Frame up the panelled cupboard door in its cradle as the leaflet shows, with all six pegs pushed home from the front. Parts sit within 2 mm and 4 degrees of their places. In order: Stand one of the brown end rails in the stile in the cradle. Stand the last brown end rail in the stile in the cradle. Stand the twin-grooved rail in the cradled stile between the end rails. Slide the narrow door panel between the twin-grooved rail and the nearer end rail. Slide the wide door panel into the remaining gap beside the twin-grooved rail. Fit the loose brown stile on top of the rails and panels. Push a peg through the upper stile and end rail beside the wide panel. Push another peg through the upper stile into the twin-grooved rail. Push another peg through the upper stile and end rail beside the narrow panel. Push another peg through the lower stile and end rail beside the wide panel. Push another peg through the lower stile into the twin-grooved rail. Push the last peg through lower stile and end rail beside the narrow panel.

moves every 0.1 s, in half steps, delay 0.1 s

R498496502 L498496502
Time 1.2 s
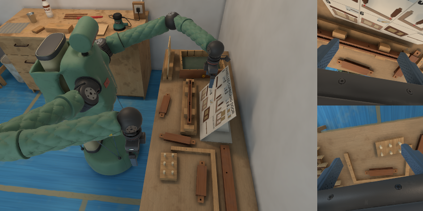C548 R469695359500600500503500600110e345649337 L567711485500600500498500400110e515672600

R498496502 B496500500
B484500500
L494496502 B469499500
B455499500
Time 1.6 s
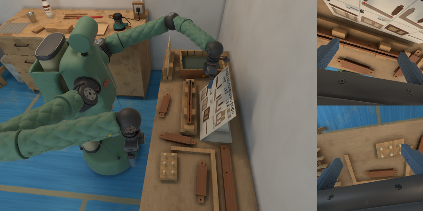C548 R467696359499600501503500600110e342649338 L564713485499600500498500400110e512671600

B446499501
B441499501
B441499500
B446499500
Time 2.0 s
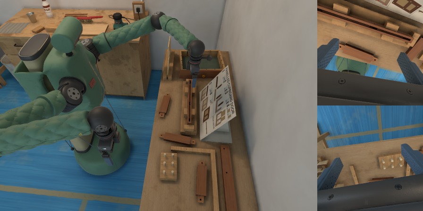C548 R442694359500600500502500600110e320649338 L539710486500600500498500400110e491671601

B455500500
B470500500
B485500499
hold
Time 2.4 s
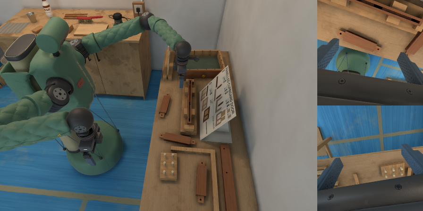C548 R427695359500600500502500600110e304649338 L524711486500600500498500400110e473672600

hold
hold
hold
hold
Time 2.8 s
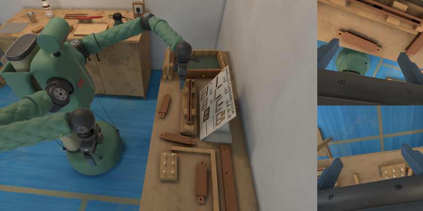C548 R428696359500600500502500600110e302649338 L525712486500600500498500400110e472672600

hold
hold
hold
L486522506496486504500
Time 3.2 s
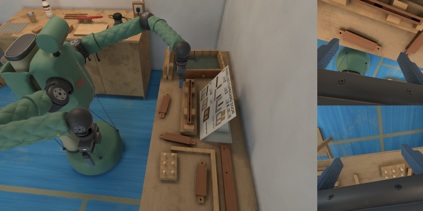C548 R427695359500600500503500600110e302649338 L524711486500600500498500400110e472672600

R496496502 L472544510492472508500
L464562514488458514500
L462564514486450516500
L460572512484442520500
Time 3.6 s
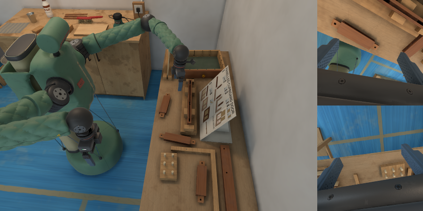C548 R427695359500600500502500600110e302649338 L518723488493599492524494403110e472680608

L462572510484438522464e498558546
L462572510482434524500e494554550
L462568510482434522500e490560556
L462570512482434522500e486560560
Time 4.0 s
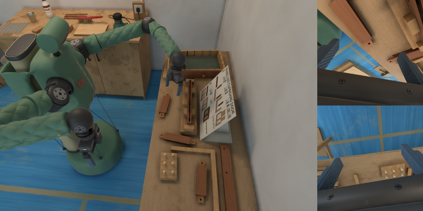C548 R427695359500600500502500600110e302649338 L512736489485596477561491421098e471688617

L464572512482434522500
L466568510484438520500
L466568510484444520500
L468562510486454516500
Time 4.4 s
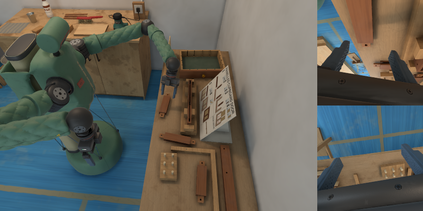C548 R427695359500600500503500600110e302649338 L504753491486589457592496462074e466701633

L474554510490464512500
L484532508494480506500
L492512504
hold
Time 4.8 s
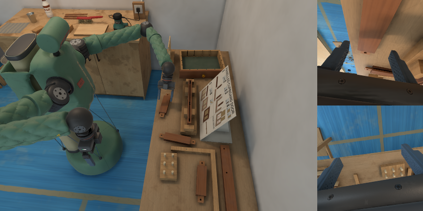C548 R427695359500600500503500600110e302649338 L500761492489586451597500477074e464706638

L498496502500500500500
hold
L498500500
L496516490
L492534478
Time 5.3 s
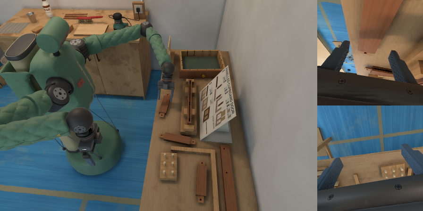C548 R427695359500600500502500600110e302649338 L500762492489586451597500478074e464707637

L490546470e518522464
L490550468e518518464
Re514506494 L492544474500498500500e516520468
L494534482
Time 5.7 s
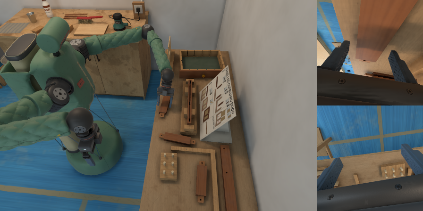C548 R427695359500600500502500600110e302649338 L499771486489587451597500478074e466710633

L494516490500500500500
hold
hold
L500496502500500500460
L500498502500500500460
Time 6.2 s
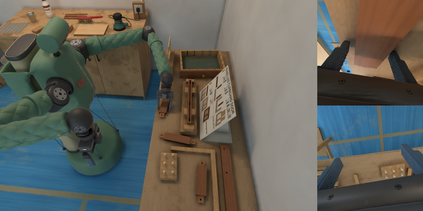C548 R427695359500600500502500600110e302650338 L498775484489587451598500478074e467712631

L498498502500500500460
L498498502500500500460
L498496502500500500460
L498496502500500500490
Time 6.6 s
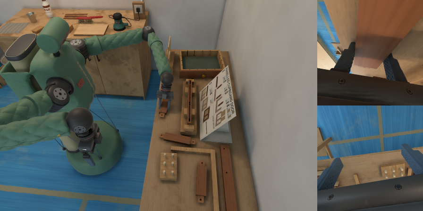C548 R427695359500600500502500600110e302650338 L498775484488587451598501478050e467712631

L498496502500500500490
L498496502500500498490
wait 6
L498494502
hold
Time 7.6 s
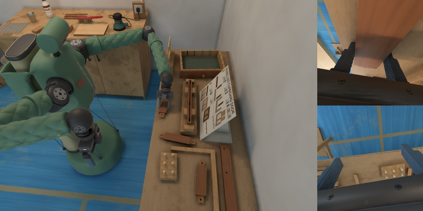C548 R427695359500600500502500600110e302650338 L498775484489587451598500478050e467712631

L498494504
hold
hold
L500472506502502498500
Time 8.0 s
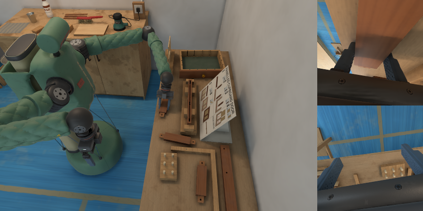C548 R427695359500600500502500600110e302650338 L498775484489587451598500478050e467712631

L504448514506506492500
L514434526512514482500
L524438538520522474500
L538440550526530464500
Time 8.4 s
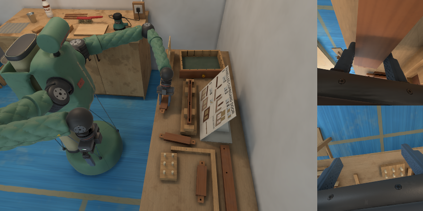C548 R427695359500600500502500600110e302650338 L501764489495591459595491469050e467703632

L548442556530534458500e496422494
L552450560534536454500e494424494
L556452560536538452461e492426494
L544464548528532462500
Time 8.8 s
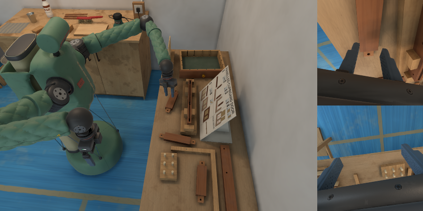C548 R427695359500600500502500600110e302649338 L512754500517596479577474442040e465687632

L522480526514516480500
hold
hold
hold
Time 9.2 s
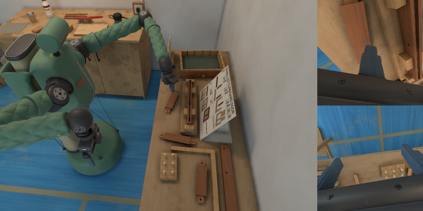C548 R427695359500600500502500600110e302649338 L515751503524596484570471435000e464683632

L498496502500500500540
L498496502500500500540
L498496502500500500540
L498498502500500500540
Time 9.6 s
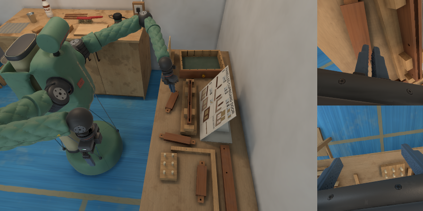C548 R427695359500600500502500600110e302649338 L515751503524596484570471435029e464683632

L498498502500500500540
L498498502500500500526
hold
hold
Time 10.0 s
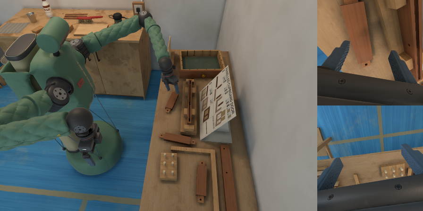C548 R427695359500600500502500600110e302649338 L515751503524596484570471435074e464683632

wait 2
R508522494508498500500 L490486524
R522550484516496500500 L480472550500500502500
R536578478522492502500 L474460574502500504500
R544590476524488502500 L470456586504500506500
